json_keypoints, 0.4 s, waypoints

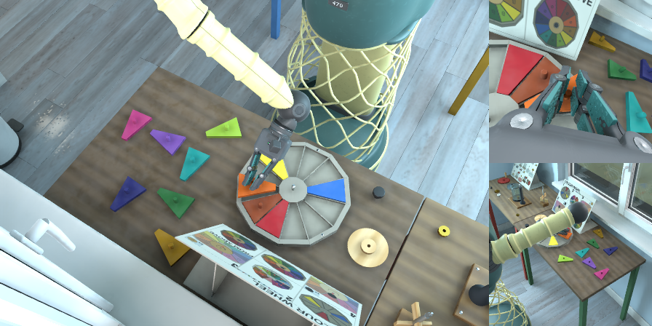R 724 33 878, 81 -7 -58, -2 -100 8, 13. Camera 1171 335 1977, -39 -28 -88, -53 85 -4
{"arm": {"points": [626.2, 40.9, 947.1, 724.1, 49.1, 876.3, 723.3, 16.6, 878.9]}}

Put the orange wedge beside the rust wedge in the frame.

{"arm": {"points": [624.1, 44.4, 934.1, 722.3, 46.3, 864.5, 721.9, 26.4, 866.2]}}
